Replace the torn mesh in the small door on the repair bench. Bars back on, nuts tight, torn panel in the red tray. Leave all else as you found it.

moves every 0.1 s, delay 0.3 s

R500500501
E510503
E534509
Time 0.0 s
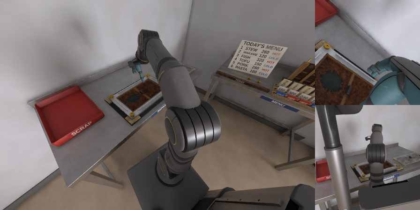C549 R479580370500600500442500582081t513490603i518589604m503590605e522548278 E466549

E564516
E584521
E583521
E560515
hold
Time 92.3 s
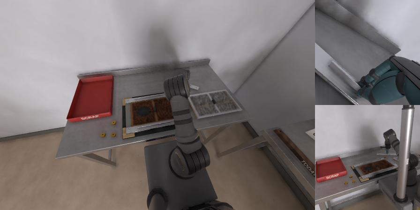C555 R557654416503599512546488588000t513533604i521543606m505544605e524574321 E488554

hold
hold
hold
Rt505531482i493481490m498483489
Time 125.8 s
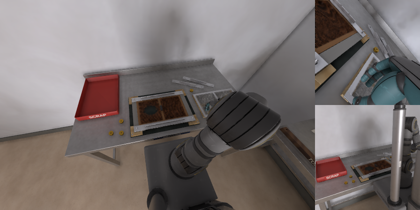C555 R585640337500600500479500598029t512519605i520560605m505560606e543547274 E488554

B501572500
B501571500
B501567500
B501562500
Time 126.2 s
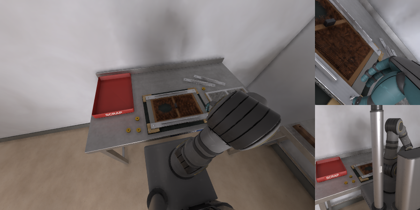C555 R585640337500600500479500598029t512519605i520560605m505560606e544547274 E488554

B501554500
B501545499
B500534499
B500523500
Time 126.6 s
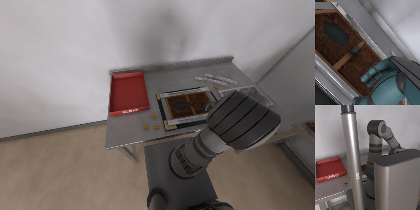C555 R585640337500600500479500598029t512519605i520560605m505560606e544547274 E488554

B500511500
hold
hold
hold
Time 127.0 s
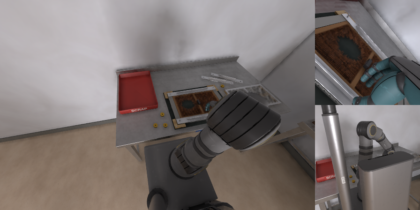C555 R585640337500600500479500598029t512519605i520560605m505560606e545547274 E488554

hold
R500503501t500504500i500498500m500497500
R500506501t500507500i500495500m500494500
R501513502
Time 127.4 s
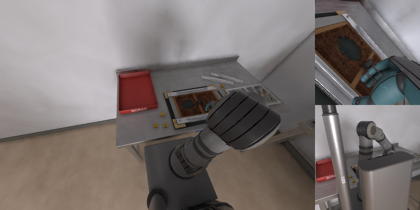C555 R585640337500600500479500598029t512519605i520560605m505560606e544547274 E488554

R501518502t500506500i500495500m500494500
R501522502t500505500i500495500m500494500
R500522502t500505500i500495500m500494500
R500519501t500505500i500495500m500494500
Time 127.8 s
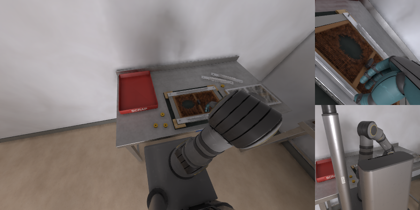C555 R585644337500600500479500598017t512525605i520555605m505554606e546547275 E488554

R500515501t500505500i500495500m500494500
R500511501t500506500i500495500m500494500
R500507501t500506500i500494500m500499500
Rt500501500i500494500m500500499
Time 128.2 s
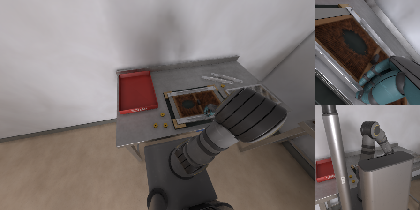C555 R585650338500600500479500598005t513531605i520549606m505547606e551548278 E488554

R500502500t501511496i499496498m500494497
Rt504528486i497488494m499485492
Rt507541473i495481489m498479487
Rt508542469i495479488m497477485
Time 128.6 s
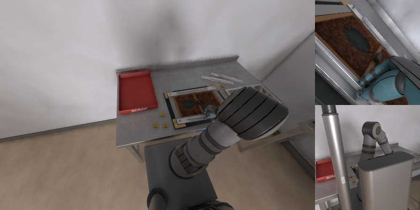C555 R585652338500600500479500598001t512532605i520545606m505546606e552548279 E488554

Rt508542469i495479487
R500498501
R500496501
R500491501i495479488
R500487501
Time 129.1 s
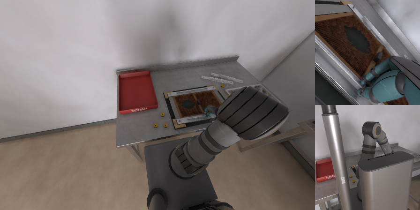C555 R585652337500600500479500598000t513535604i519545605m506545606e552548279 E488554

R500482501
R500480501500499500500
R500480501
R500484500
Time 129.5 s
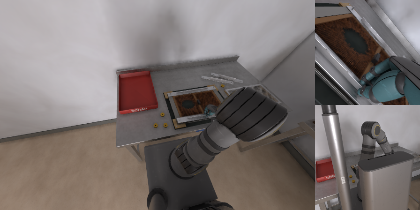C555 R585649338500600500479500598000t513535604i520545605m506545606e550548277 E488554

R500490500
hold
R500498501
hold
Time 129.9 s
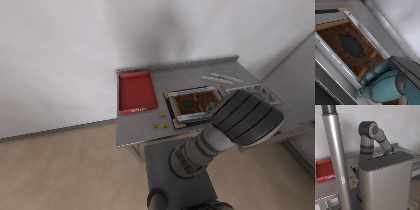C555 R585643338500600500478500598000t513535604i520545605m506545606e546547275 E488554

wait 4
R500500502
hold
hold
R500499501t507541470m497477484
hold
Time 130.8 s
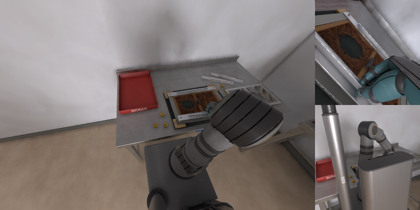C555 R585643338500600500478500598000t513535604i520545605m506545606e546547275 E488554

hold
R500496504
R498494509
R496491520
R493490532501500499500
R491491546
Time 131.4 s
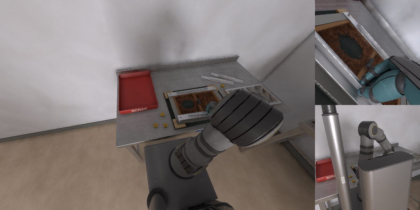C555 R585643338500600500478500598000t513535604i520545605m505545606e546547276 E488554

R488493556502500499500
R486496563
R485497567502500499500
R485498569502500499500
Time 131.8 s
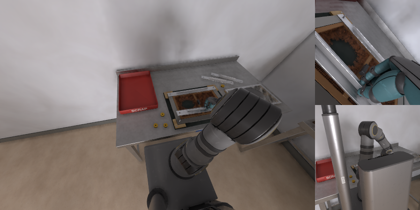C555 R583640349501600500478500598000t513535604i520545605m505545606e548548279 E488554

R485499569502500499500
R485499569502500499500
R485500568502500499500
R486501568503500499500
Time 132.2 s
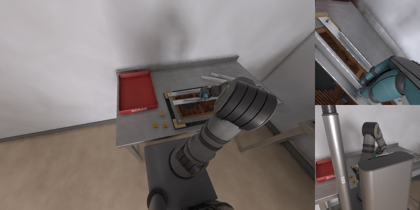C555 R578639370501600502478499598000t513535604i520545605m505545606e554551289 E488554

R486503567
R487508564502500499500
R488514559502500499500
R490520548
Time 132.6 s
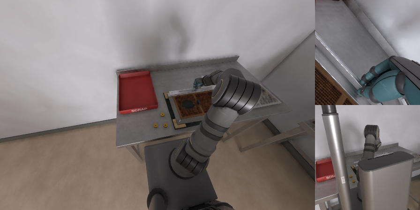C555 R573639392502600503478497597000t513535604i520545605m505545606e557558302 E488554

R492523537502500499500
R495521523
R498515512
R499508505
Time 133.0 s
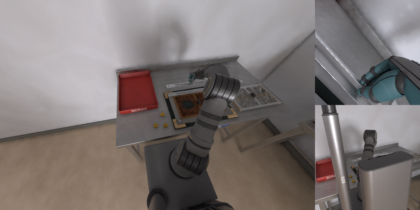C555 R569644410503600505478496597000t513535604i520545605m505545606e557568315 E488554

hold
hold
hold
hold
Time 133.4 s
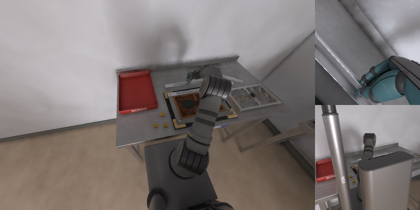C555 R568649414503600506478495597000t513535604i520545605m505545606e557572318 E488554

hold
hold
R500499499
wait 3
R501501500501500501500
R501503500
R501508500502499501500
R500511500
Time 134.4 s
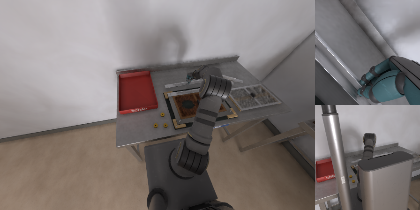C555 R568649414503600506478495597000t513535604i520545605m505545606e557571318 E488554

R500514500
R500515499
R500512500
R501509500
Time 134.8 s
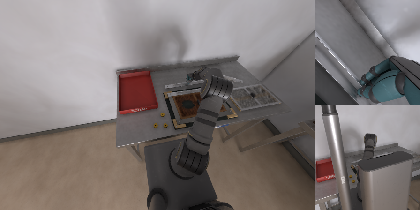C555 R568652414502600508477493597000t513535604i520545605m505545606e559573318 E488554

hold
R500502500
hold
hold
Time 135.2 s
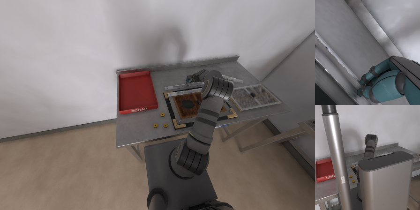C555 R568656414502600508477493597000t513535604i520545605m505545606e560574319 E488554

Rt503523489i497489495m499487493
R500499500t501500500i500499500m500499500
R500498500t500499500i500501500m501501500
R500496500t501499500i500502500m502502500
R500491500t500499499i500502499m501502499
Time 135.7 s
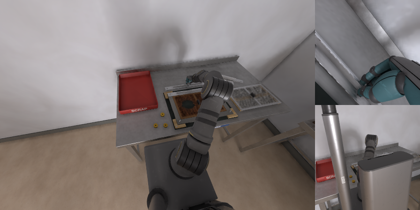C555 R568656414502600508477493597000t512534605i520545605m504545606e560574319 E488554

R500485500t500499499i500503499m500502499
R500478499t500492499i500508500m500508499
R501474497t500488500i500511501m500511500
R502472490499500501500t500490501i500508501m500509500
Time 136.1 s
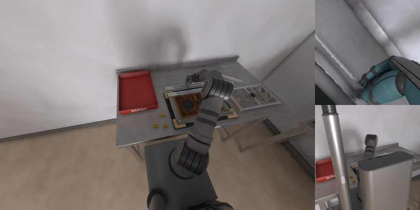C555 R568654414502600508477493597004t513532604i520548605m506547606e560573318 E488554

R504474482498500501500i500504500
R507481471496501501500t500498500
R508489462495501501500
R509499459495501501500
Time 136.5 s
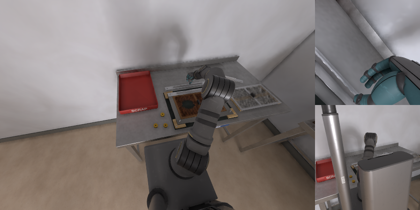C555 R569646412502600507477493597024t513521605i520557606m506557605e558569315 E488554

R508507462495501501500
R506511471496501501500
R504511480
R503507489498500501500
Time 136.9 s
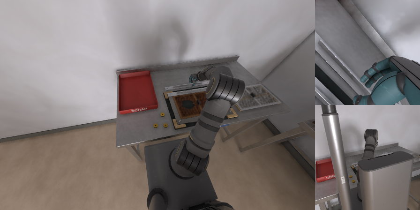C555 R572644400501600503478498598025t513521604i520558605m506558605e558562307 E488554

hold
hold
R500500500
hold
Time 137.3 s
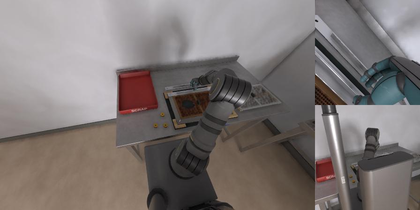C555 R573647394500600500479500598025t513521604i520558605m506558605e559561305 E488554

hold
R500502500t500505500i500496500m500495500
R500504500
R500507500t500505500i500495500m500495500
R500510500t500504500i500495500m500494500
R500511500t500504500i500495500m500495500
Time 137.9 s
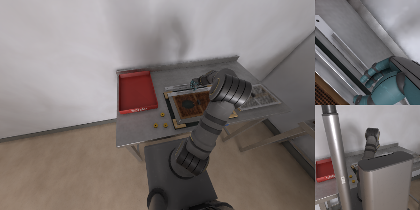C555 R573647394500600500478500598019t513523604i520555605m506555605e559561305 E488554

R500511500t500504500i500495500m500494500
R500509500t500504500i500495500m500494500
R500507500t500504500i500495500m500494500
Rt500504500i500495500m500499499
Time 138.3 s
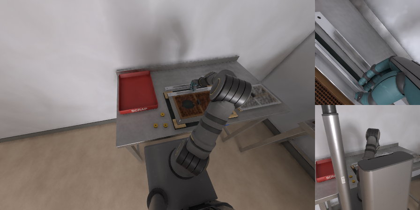C555 R573650394500600500478500598009t513528604i520550605m506549606e561562306 E488554

Rt500504500i500495500
R500501500t500508497i499496498m499494497
Rt503524488i497488494m498486493
Rt506537475i494481488m498479488
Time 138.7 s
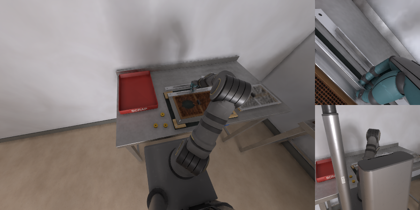C555 R573652394500600500479500598002t513531605i521545606m506546605e561563307 E488554

R500500500t507540471i494479487m497479486
R500498500i493480488
R500495500m497479486
R500491500
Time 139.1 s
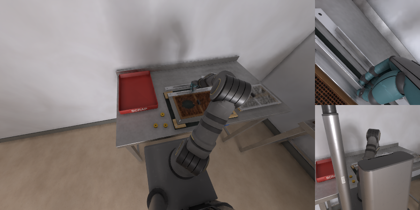C555 R573652394500600500478500598000t513533604i520543605m506543605e561563307 E488554

R500486500t507538472
R500481500
R500479500
R500480500
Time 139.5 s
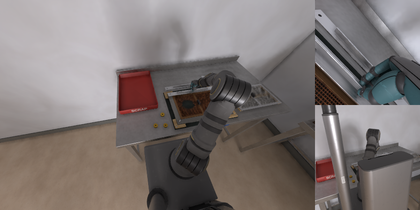C555 R573650394500600500478500598000t513534603i520544605m506544605e560562306 E488554

R500484500
R500489500
hold
hold
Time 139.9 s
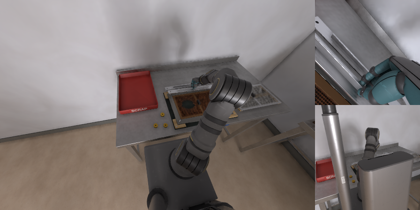C555 R573644394500600500478500598000t513534603i520544605m506544605e559560304 E488554

Rt507538473i494479488m497478485
hold
hold
R498498504
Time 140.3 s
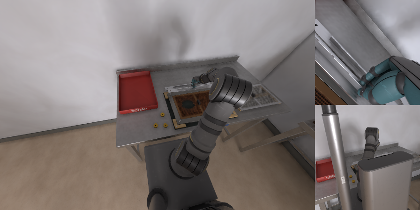C555 R573643394500600500478500598000t513534603i520544605m506544605e558560304 E488554

R495496508501500500500
R489494516
R483494524502500500500
R476494534503500500500
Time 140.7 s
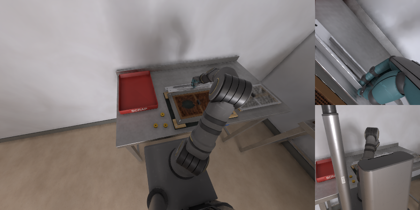C555 R572643395500600500479500598000t513534603i520544605m506544605e558560305 E488554

R470496542504499500500
R467498547505499500500
R466502548505499500500
R468508546
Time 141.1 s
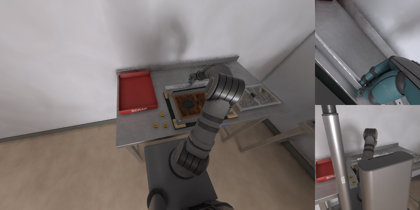C555 R566641404500600502478498598000t513534603i520544605m506544605e555563309 E488554

R471514541504500500500m497477484
R477518533503500500500
R483519524503500500500
R490516514
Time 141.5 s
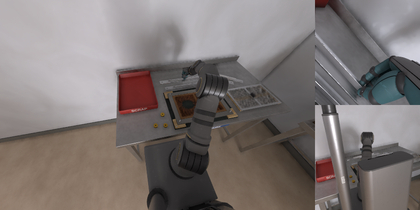C555 R555643419500600506477494597000t513534603i520544605m506544605e551571319 E488554

R495511507
R498506503
hold
hold
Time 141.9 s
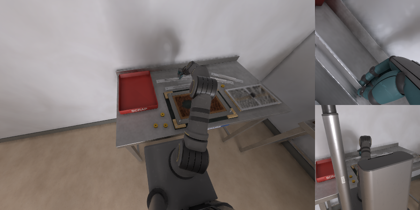C555 R550649426500600509477492597000t513534603i520544605m505543605e550577324 E488554

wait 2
R501501499501499500500
R501502499502497499500
R501506498503497500500t506538474m497477483
R501510498503497500500
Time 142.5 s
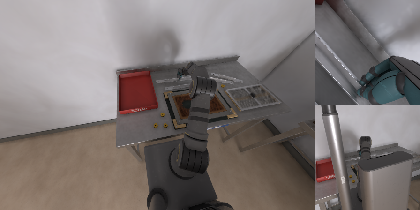C555 R550649426500600509477491597000t513534603i520544605m505543605e550578324 E488554

R501514498502498500500
R500515499
R500512500
R500509500
